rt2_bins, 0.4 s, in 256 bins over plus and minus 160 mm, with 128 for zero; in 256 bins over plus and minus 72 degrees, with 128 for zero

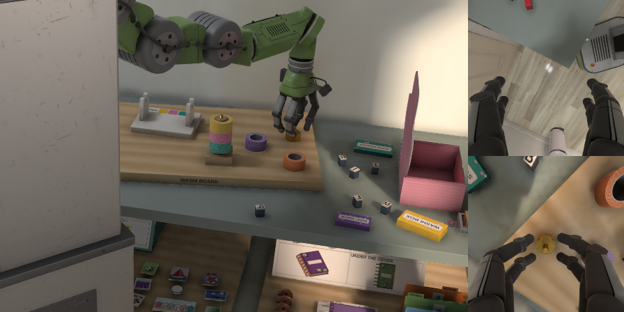R 202 -781 878, 0 0 -100, -22 98 0, 36, tips 18 -26 147, 18 26 146, -18 26 147, -18 -26 146. L 527 -26 986, 5 -12 -99, -93 35 -9, 126, tips 18 74 147, 18 -74 147, -18 -74 147, -18 74 147. Base. Camera -1071 347 1707, 70 -53 -48, -57 -82 6

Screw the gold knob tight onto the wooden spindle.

0 128 128 115 128 128 128 211 128 133 128 128 123 128 128 123 128 128 133 128 128 128 128 128 128 128 0 128 128 128 128 128 128 128 128 128 128 128 128 128 128 128
